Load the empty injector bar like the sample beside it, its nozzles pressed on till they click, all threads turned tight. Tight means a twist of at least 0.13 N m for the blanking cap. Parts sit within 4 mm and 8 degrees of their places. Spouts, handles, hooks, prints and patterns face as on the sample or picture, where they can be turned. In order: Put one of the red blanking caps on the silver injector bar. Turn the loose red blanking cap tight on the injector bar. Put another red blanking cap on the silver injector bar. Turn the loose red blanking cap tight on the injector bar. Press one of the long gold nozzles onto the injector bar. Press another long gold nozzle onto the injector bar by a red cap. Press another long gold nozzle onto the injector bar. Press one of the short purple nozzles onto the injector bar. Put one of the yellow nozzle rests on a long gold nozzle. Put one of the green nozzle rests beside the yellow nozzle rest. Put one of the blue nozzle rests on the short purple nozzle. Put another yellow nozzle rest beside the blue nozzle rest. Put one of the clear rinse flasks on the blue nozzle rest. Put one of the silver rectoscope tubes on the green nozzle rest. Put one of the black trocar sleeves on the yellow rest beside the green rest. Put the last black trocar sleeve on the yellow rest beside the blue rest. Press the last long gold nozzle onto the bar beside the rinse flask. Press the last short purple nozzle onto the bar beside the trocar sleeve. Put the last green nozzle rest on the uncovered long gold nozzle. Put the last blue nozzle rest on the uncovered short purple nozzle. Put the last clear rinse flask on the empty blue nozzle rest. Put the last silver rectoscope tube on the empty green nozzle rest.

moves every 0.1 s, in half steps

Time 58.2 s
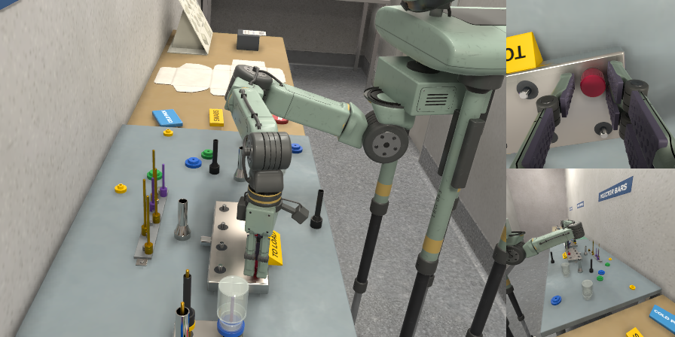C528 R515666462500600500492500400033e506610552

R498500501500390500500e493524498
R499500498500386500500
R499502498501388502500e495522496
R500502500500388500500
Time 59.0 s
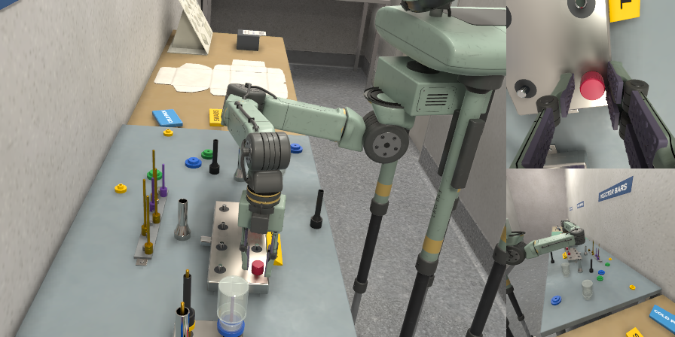C528 R515666462501600500600499499033e503620550

R500500500500388500500e498516494
R500500500500386500500
R500500500500388500500e501490502
R500500500500388500500e502480503
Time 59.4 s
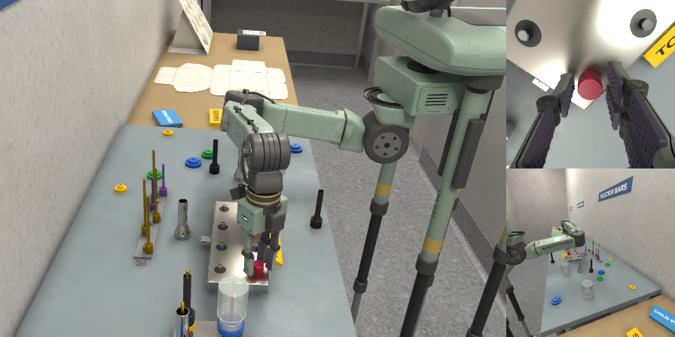C528 R515666461501600500568499573033e503622549

R500498500498390501500
R502500499500390500500e499512498
R502502499500390500500e502494499
R500500500500390500500e502484503
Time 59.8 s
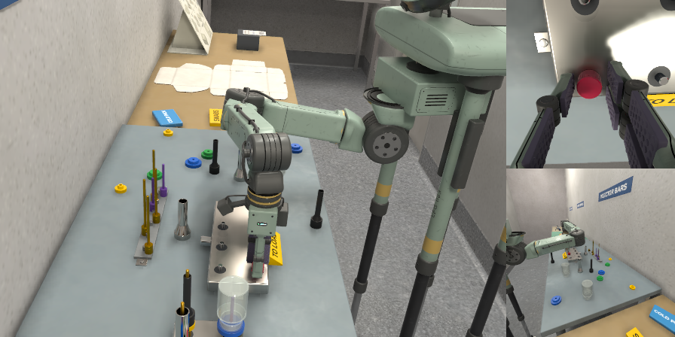C528 R515667461500600500494500600033e503621549

R500498500500388500500e500496500
R500500500500386500500
R500502500500396500500e498518497
R500500500500434500500
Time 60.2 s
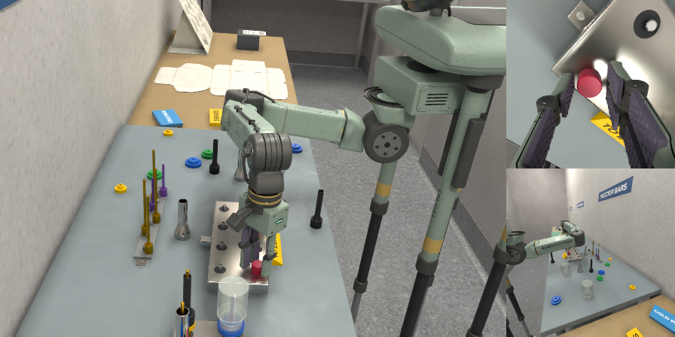C528 R515666461500600500424500565033e503623549

R500500500500474500500
R500500500
R500500500500502500467
R500500500500502500500
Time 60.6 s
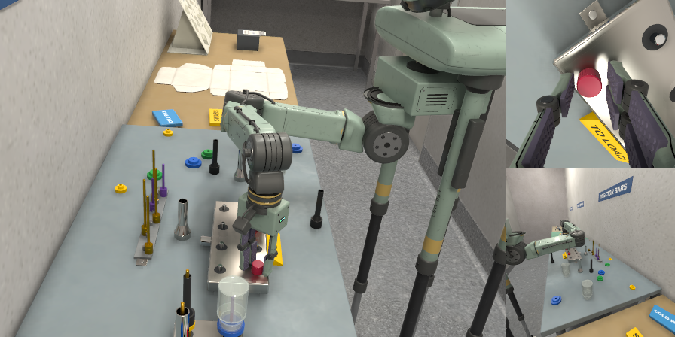C528 R515666461500600500417500556033e503623549

hold
hold
hold
hold
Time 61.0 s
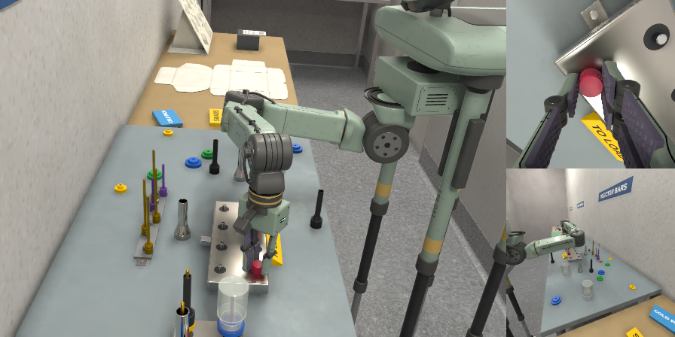C528 R516666461500600500417500556022e503623549

hold
hold
hold
hold
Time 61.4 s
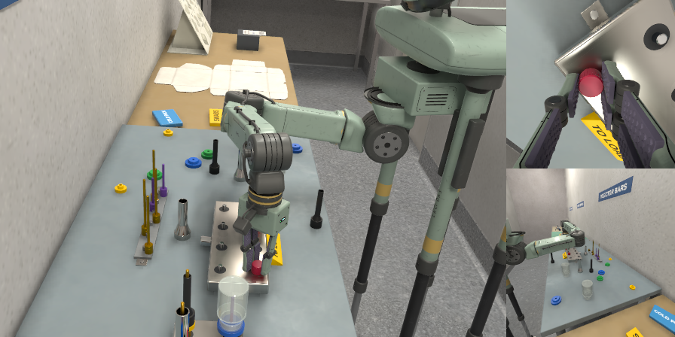C528 R516666461500600500417500556022e503623549

R497500502500546500500e501490504
R497500502500592500500
R497500502501610502500e504476505
R497500502501612502500
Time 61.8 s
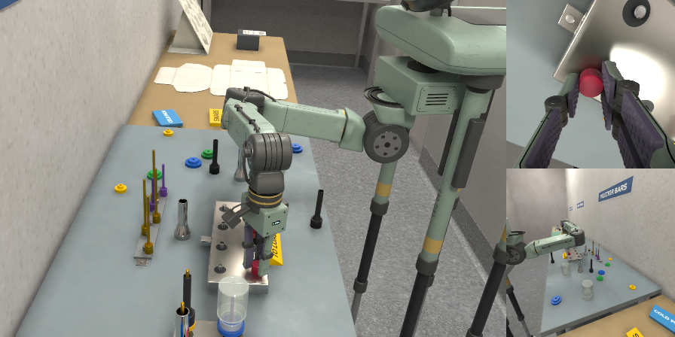C528 R516666461500600500455500589022e503621549

R497500502500614500500e504478505
R497500502502614499500
R495500504503614500500e505474504
R495500504501614502500
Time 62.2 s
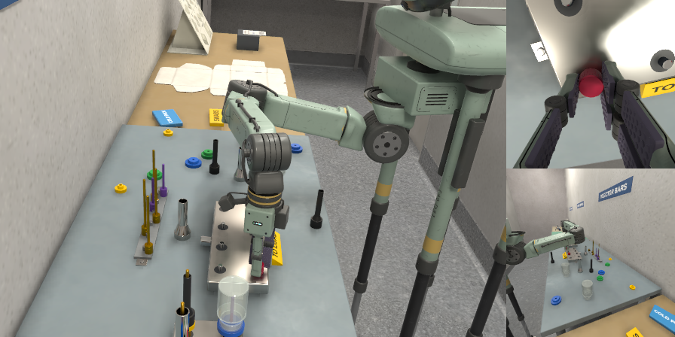C528 R516666461501600500535500594022e504616550

R496500505501614502500e506472505
R496500505503614500500
R496500505502614499500e507474502
R496500505502614499500e509468506
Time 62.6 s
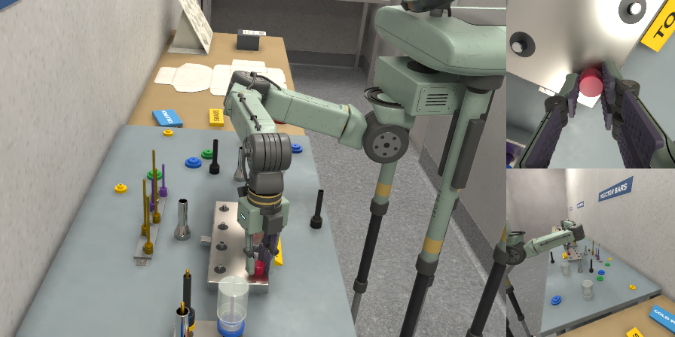C528 R515666461500600499592500539022e505611551

R496500505502614499500
R498500507502612499500e510470503
R499500506502614499500e501494502
R499500506502612499500
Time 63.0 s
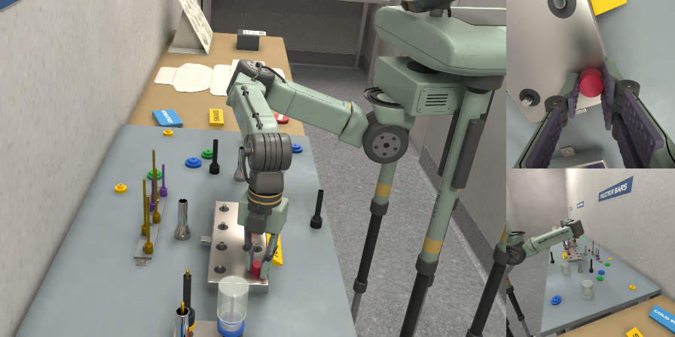C528 R515667461499600499591500458022e506607552

R499500506502612499500
R499500506500614497500e500502503
R499500506500616497500
R499500506500614497500e501498502
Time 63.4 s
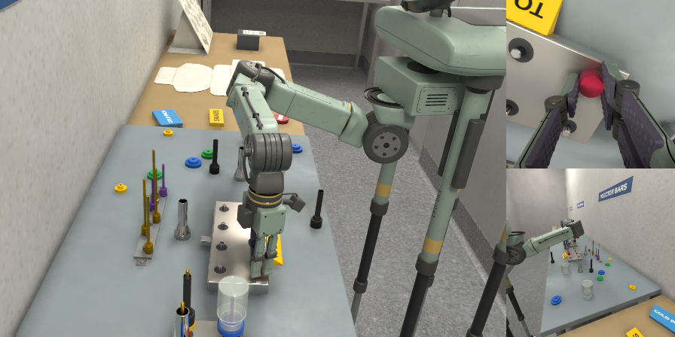C528 R515667461500600499532500405022e507606552

R498500504500614500500e497508502
R498500504503610500500
R498500504501572502500
R496500505500532500500
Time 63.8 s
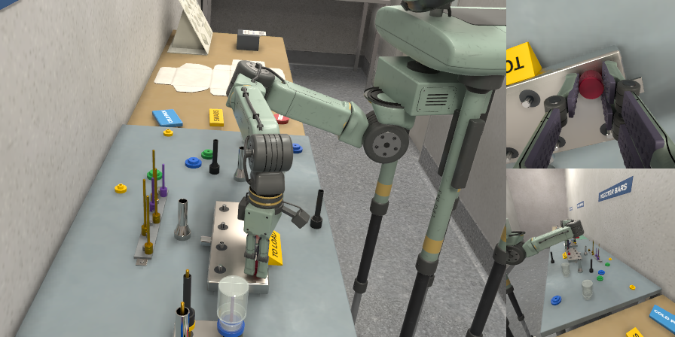C528 R516667461500600500467500406023e507606551

R496500505
hold
R496500505498504501516
hold
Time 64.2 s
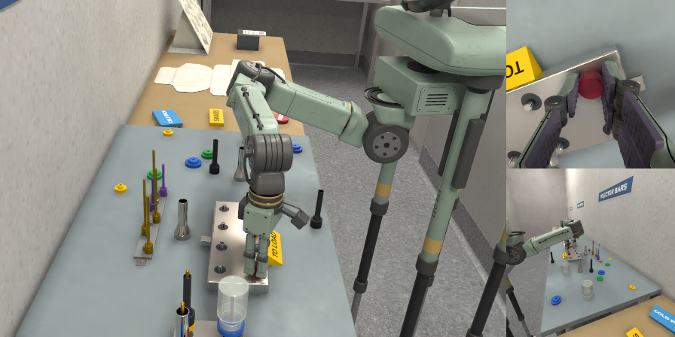C528 R516667461500600500464500407024e507606551

hold
hold
hold
hold
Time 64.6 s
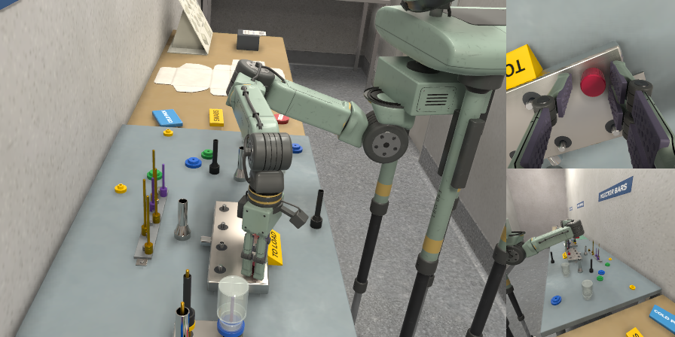C528 R515667462499600500463499407038e507606552

R500476500
R498450501500492497500
R494428502499466496500
R490420503498438491500e503492498
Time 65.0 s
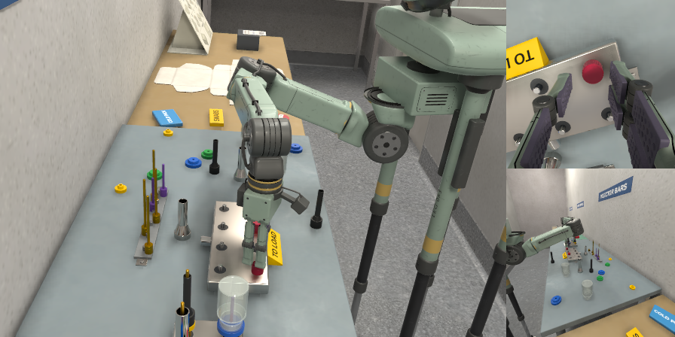C528 R515657462501600499472500404038e507604552

R481422504500422487500e501498492
R473432508502416486500e498508481
R466444511503414488500e498510471
R461454512506414488483e502506466
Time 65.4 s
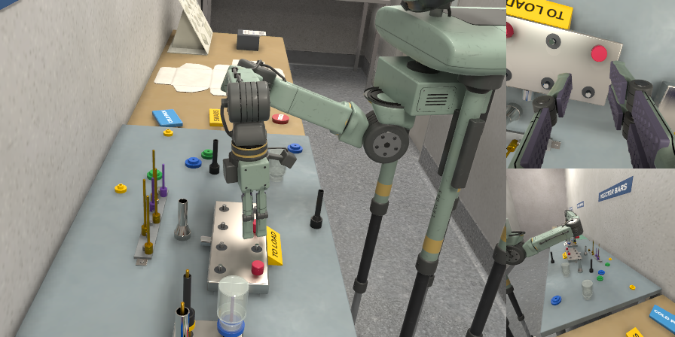C528 R509642463510599503532500405038e507605549

R457462512507416490500e509484466
R452468513509414488500e514476462
R451476514511414492500e521466464
R449480516512414493500e528452467
